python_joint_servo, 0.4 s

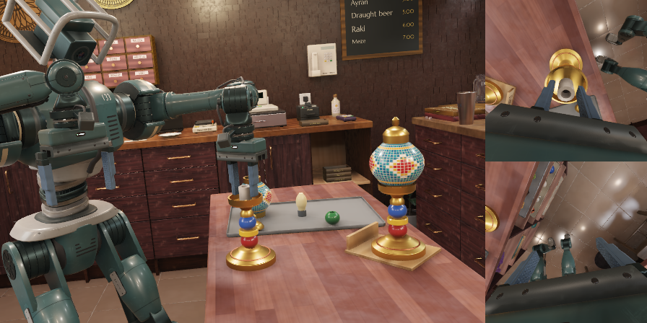R joints 100 51 -84 114 -78 100 -115, 402 -200 250, 0 0 -100, 0 -100 0, 110. L joints 94 32 -92 88 -87 91 -31, 505 144 175, 0 1 -100, -100 -6 0, 41. Torso joints 388. Base. Camera 1161 -618 430, -64 75 -18, 77 64 -8
right.servo_j([1.745, 0.890, -1.462, 1.992, -1.369, 1.746, -2.015])
right.gripper.move(0.110)
left.servo_j([1.636, 0.566, -1.600, 1.543, -1.520, 1.592, -0.533])
left.gripper.move(0.041)
torso.move(0.388)
base.move(0.000, 0.000, 0.000)

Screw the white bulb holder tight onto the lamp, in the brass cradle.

right.servo_j([1.758, 0.886, -1.454, 1.984, -1.354, 1.760, -2.015])
left.servo_j([1.680, 0.569, -1.643, 1.542, -1.476, 1.567, 0.368])
torso.move(0.380)
